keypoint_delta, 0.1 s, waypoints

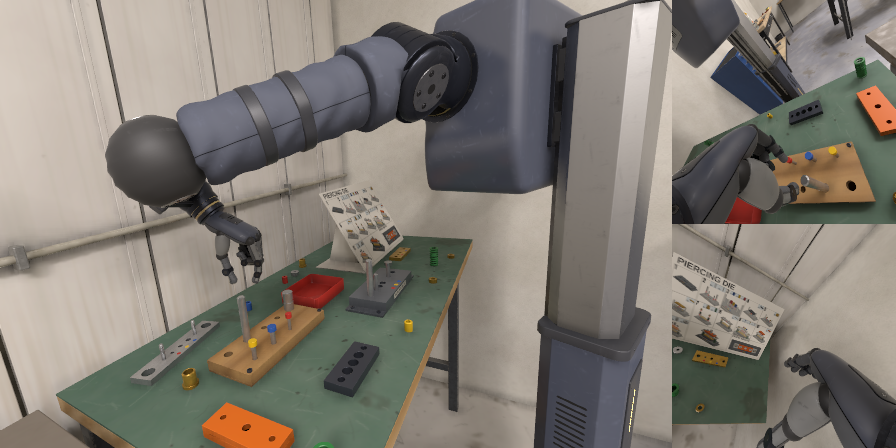R 441 -6 1131, 0 100 0, -62 0 79, 96, tips 15 -12 123, 21 106 124, 4 106 125, -13 107 122, -28 104 102. L -204 225 603, 0 100 1, -99 0 13, 18, tips 15 -24 124, 15 -70 125, 7 -44 74, -10 -41 66, -22 -39 60. Base. Camera 1206, -2 21 98, 100 8 0

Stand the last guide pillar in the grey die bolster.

R501500501 L492511494503499499494500500t500499500i500499500m500500499r500500499l501500499 B500500500
